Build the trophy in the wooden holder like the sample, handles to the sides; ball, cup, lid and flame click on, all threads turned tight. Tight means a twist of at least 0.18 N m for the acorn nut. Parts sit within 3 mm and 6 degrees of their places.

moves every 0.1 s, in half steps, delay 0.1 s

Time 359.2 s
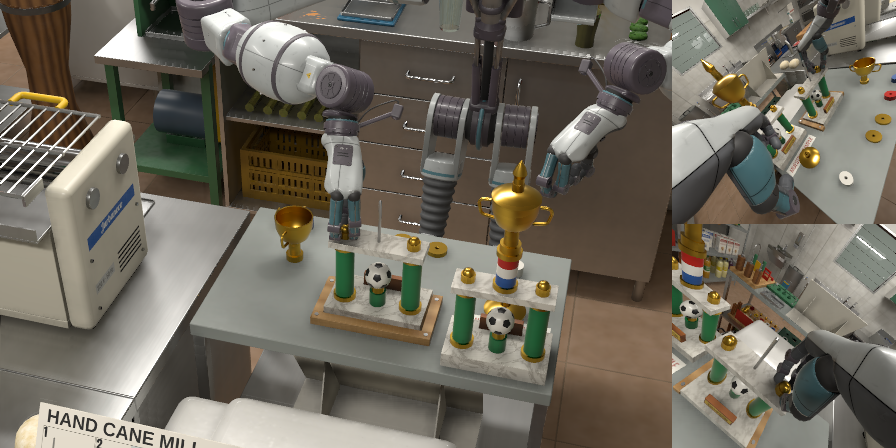C536 R506770622499600500488500401013t512542651i536574654m505576654e432717737 L603757633498600503575499566030t524476634i524407636m509446593e730720690

R496452505500502500500t501497500i500502499m500503499e497472500 L434568545505508507500
R493454515502506499500t503493501i500506500m501507500e495476506 L435568546505508504500
R481468535502510499500t505493501i499507500m502506500 L435568546505506504500
R467478558500514500500t506495502m503503501 L432564543503506505500e461542476
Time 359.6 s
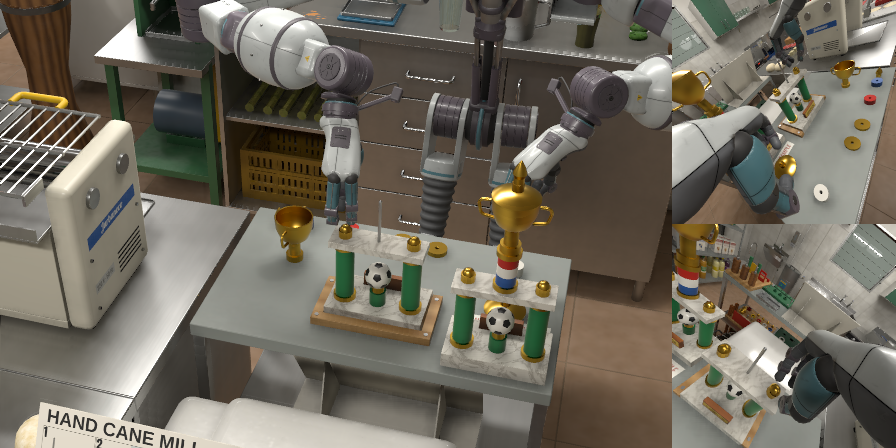C536 R504761624500600500485500401022t514537652i536578654m506581654e431713737 L589772642495600507579499562030t524476634i524407636m509446593e724729685

R459498581500518500500t505498501 L432568543506506505500
R457510594500520500500 L432566543506506505500
R457520599500522500500t502500500i499501501 L434568545505506504500
R458526596503522500500e471498584 L434568545505508504500
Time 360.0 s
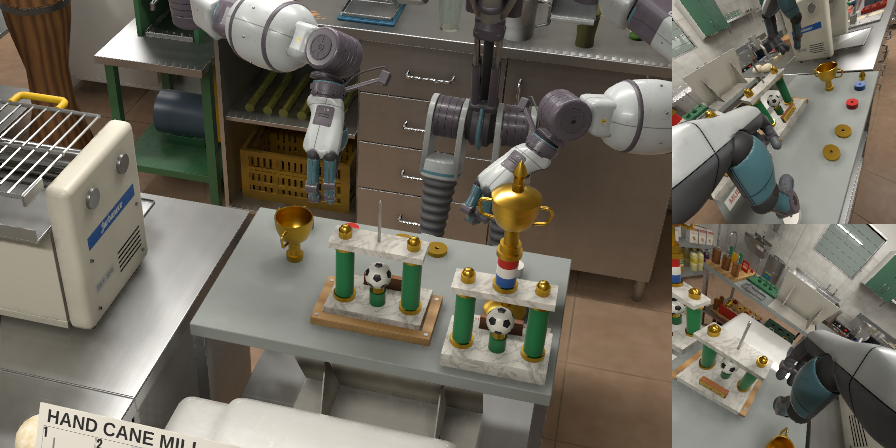C536 R495761642500600499471499404028t520534653i534581654m508583655e425712751 L574787652492599512581499558030t524476634i524407636m509446593e715739681

R459526588503520500500e477494578 L435568543505508504500
R464524574502516499500 L437564539503506505500
R472522557502512499500 L443558538503504505500
R479514539501510502500 L453546531502504503500
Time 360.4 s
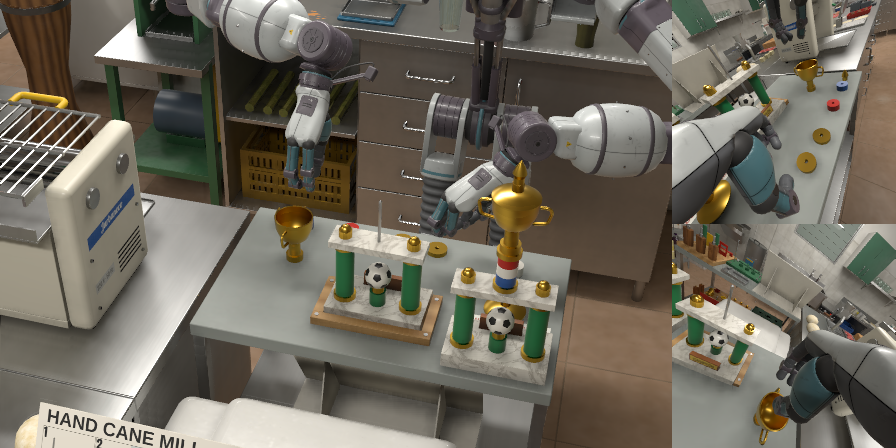C536 R487767660500600499458499409028t521534653i534582655m508583655e419712769 L560801661490598516584500554030t524476634i524407636m509446593e704752678

R489508520 L466536521502504503500
L479526515e480514497
L489512505e490502497
L496502501500500500500e496500498
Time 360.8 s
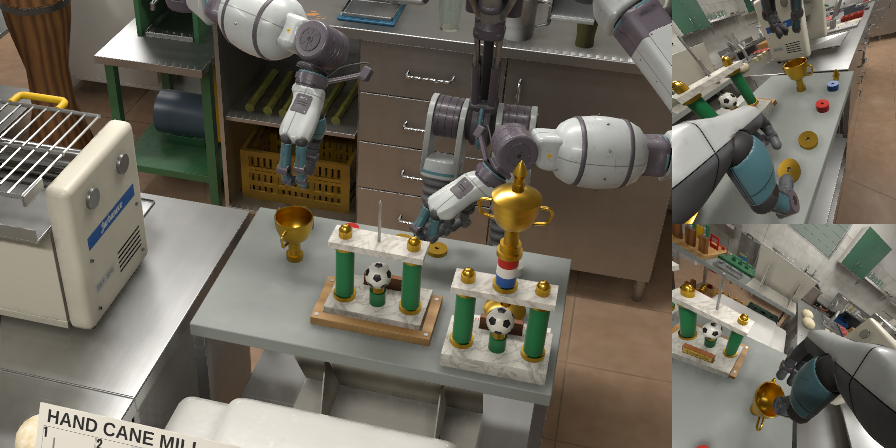C536 R485768663499600500455499411028t521534653i534582655m508583655e418712774 L553808666489598517585500552030t524476634i524407636m509446593e697759677

hold
hold
hold
hold
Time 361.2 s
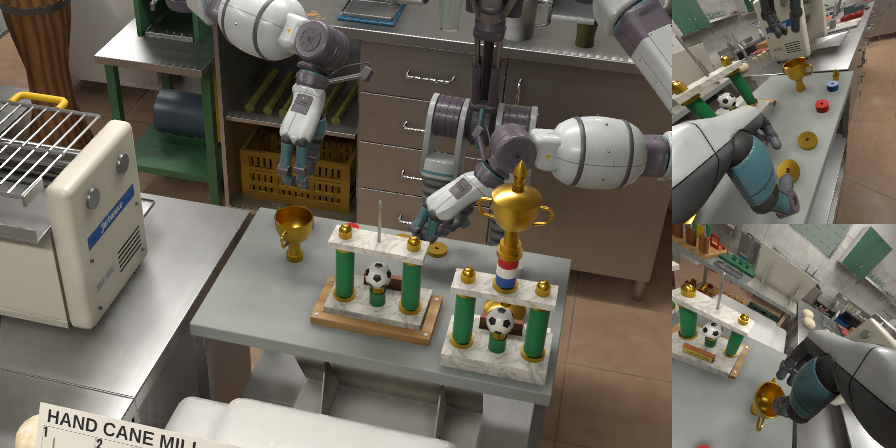C536 R485768663499600500455500411028t521534653i534582655m508583655e418712774 L553808666489598518585500552030t524476634i524407636m509446593e697759677

R500500500
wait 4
R501498502
hold
hold
hold
L500516500
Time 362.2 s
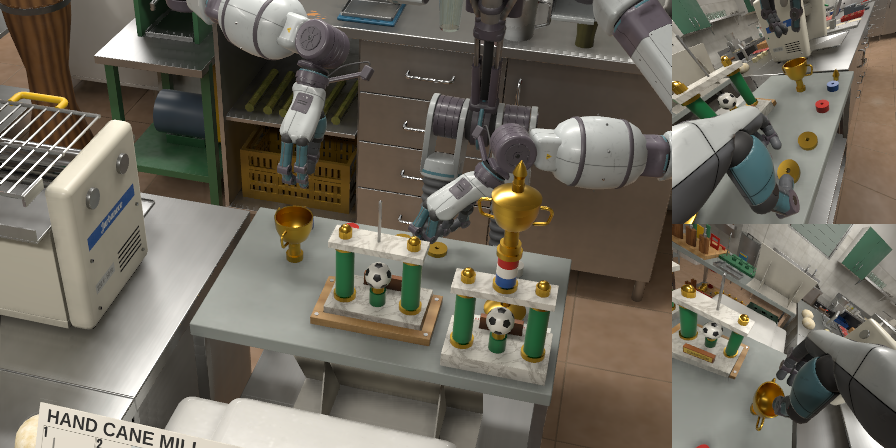C536 R485767663499600500455500411028t521534653i534582655m508583655e418712774 L553808666489598518585500552030t524476634i524407636m509446593e697759677

L500532500
L500542500
L500540497
L500534500
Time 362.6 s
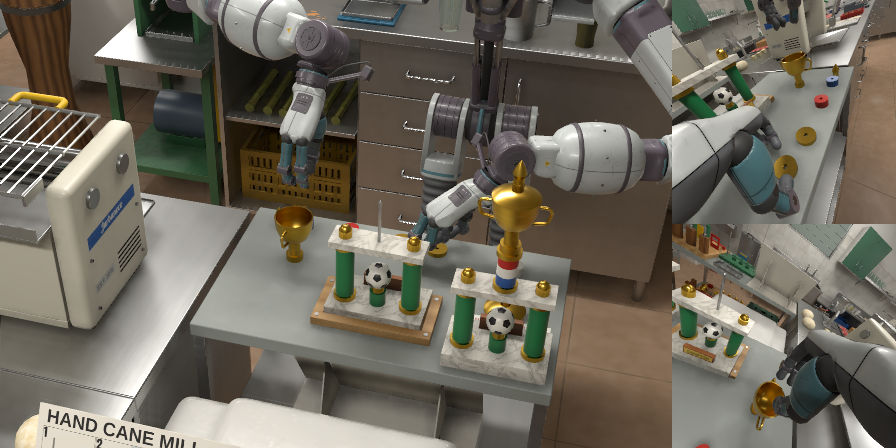C536 R485768663499600500455500411028t521534653i534582655m508583655e418712774 L553812666489598518585500552030t524476634i524407636m509446593e696761678

L500522500
L500512500
hold
hold
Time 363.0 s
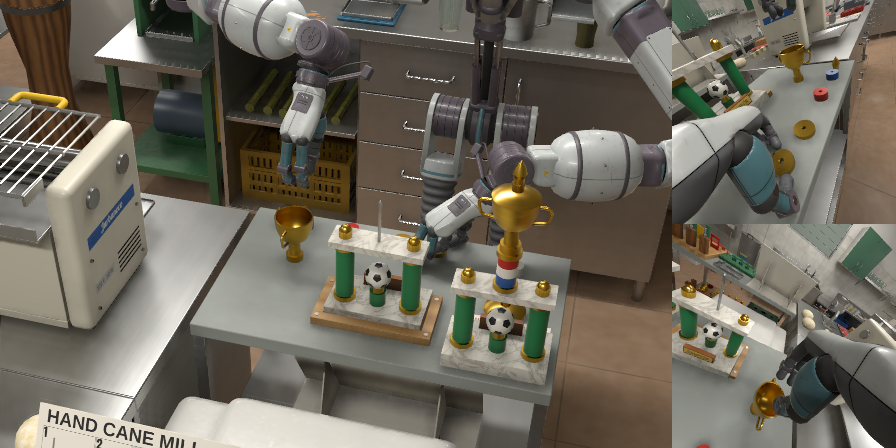C536 R485767664499600500455499411028t521534653i534582655m508583655e418712774 L553818666489598518585500552030t524476634i525407636m509446593e696763680

Lt499501500
Lt500499499i500502500
Lt500496499i501505499
hold
Lt500496500i500505500
